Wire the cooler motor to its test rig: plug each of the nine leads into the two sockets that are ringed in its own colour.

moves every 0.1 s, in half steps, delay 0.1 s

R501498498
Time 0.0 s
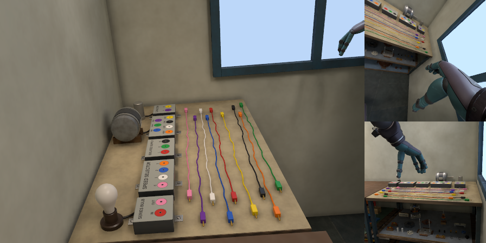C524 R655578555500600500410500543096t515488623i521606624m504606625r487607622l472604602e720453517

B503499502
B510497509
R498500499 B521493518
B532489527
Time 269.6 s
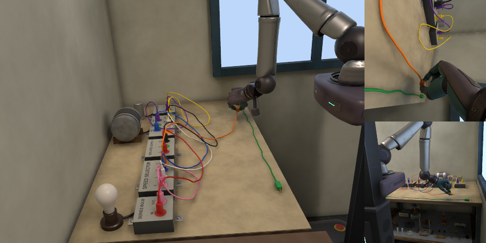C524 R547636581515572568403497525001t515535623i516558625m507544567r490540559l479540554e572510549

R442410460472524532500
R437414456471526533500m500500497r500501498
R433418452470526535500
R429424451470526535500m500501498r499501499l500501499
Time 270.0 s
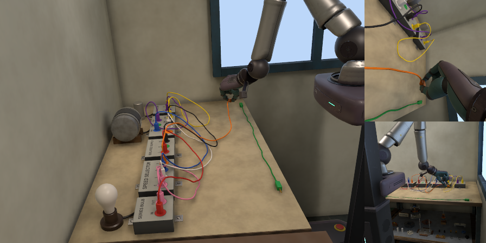C524 R536621573509584553410485541001t515535623i516558625m507544564r490541557l478541552e581497541

R426428451470526535500
R423432449470526535500e525466466
R421436447470526535500r500502499e519474472
R422440446470526535500
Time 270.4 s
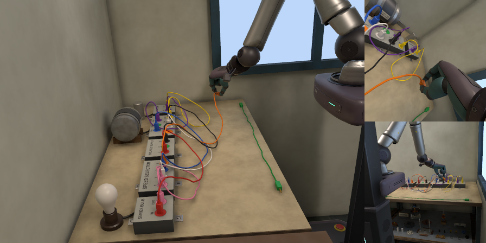C524 R524610564499593537421477557001t515535623i516558625m507545563r490542556l478542551e586489534

R420446446470526535500
R418452445470526535500
R415458442471526533500
R414466441471526533500
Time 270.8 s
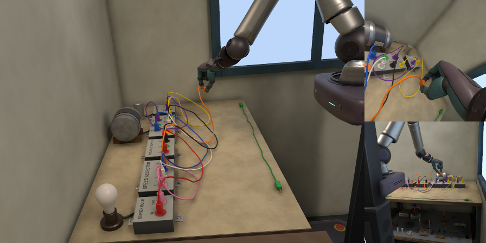C524 R510602555485596521436474572001t515535623i516558625m507545563r490543556l478542551e588486530

R412474440471526533500
R411486441470526535500e462528510
R412498442470526535500e452538516
R415520445470526535500
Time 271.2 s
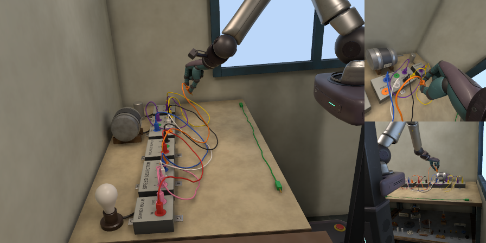C524 R495598544469595509452477585001t515535623i516558625m507545563r490543556l478542551e583488529

R423544449470526535500
R439568458470526535500
R459588467471526536500
R482594481473526535500
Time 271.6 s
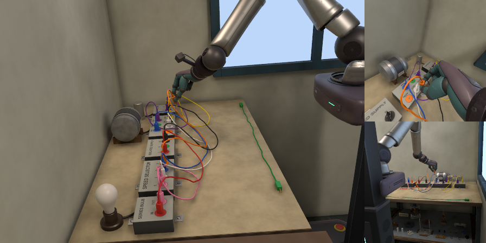C524 R482605536452588499469485594001t515535623i516558625m507545563r490543556l478542551e573497532

R498592490473524535500
R507576498474522530500e465574541
R511556499479518524500t505526489e479560537
R510536501486512517500t504527488i505472486
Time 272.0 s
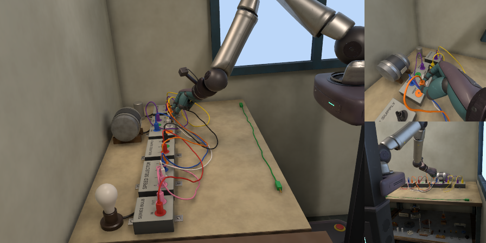C524 R480619534437577493484495599001t515535623i516558625m507545563r490543556l478542551e563510538

R507520498492506509500
hold
R503504500499502502500
hold
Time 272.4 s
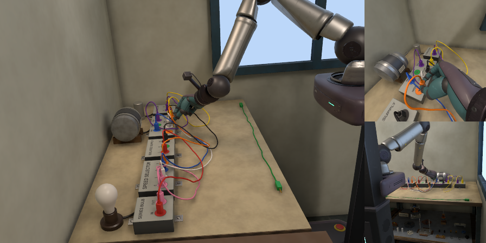C524 R481622534433573492488499599001t515535623i516558625m507545563r490543556l478542551e562516541

hold
R503498500
hold
R501498498
R491500498
R481502494
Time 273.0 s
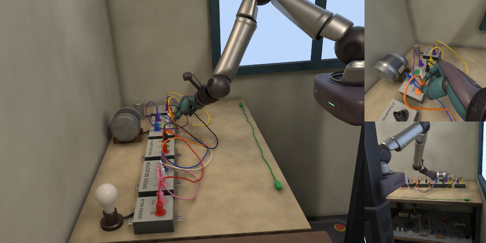C524 R481623534432573493489499599001t515535623i516558625m507545563r490543556l478542551e562516541

R475506492500500503500
R475508492
R484510494
R490512496
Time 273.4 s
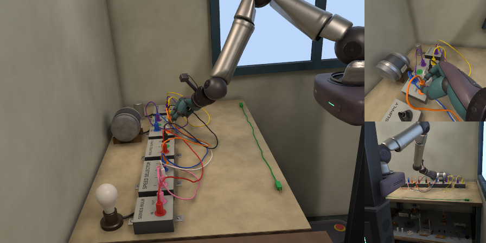C524 R478623533432573493489499599001t515535623i516558625m507545563r490543556l478542551e560518540

R498512499
R500510500
R503510500
R501510498
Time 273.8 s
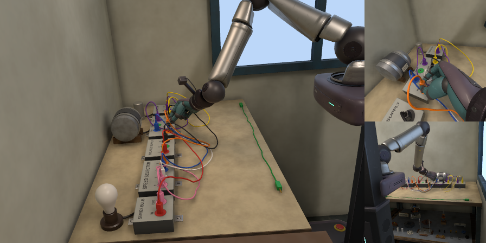C524 R476626532432573493489499599001t515535623i516558625m507545563r490543556l478542551e558520540

hold
hold
R502500501
hold
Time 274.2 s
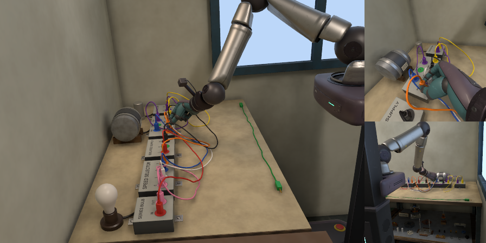C524 R476627532432573493489499599001t515535623i516558625m507545563r490543556l478542551e558521540

hold
hold
hold
R500504500502500489500t504530486i506469484
R498510499504500474500t504532485i506468483
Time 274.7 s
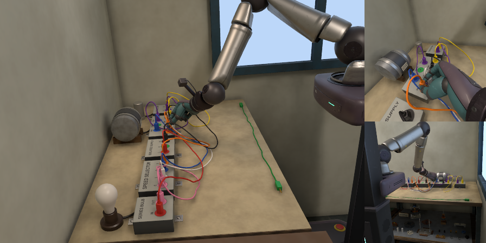C524 R476627532432573493489499599001t515535623i516558625m507545563r490543556l478542551e558521540

R497512497504500461500
R497512497505500454500i506467482
R497510497504500450500
R501510496505500451500e486508483
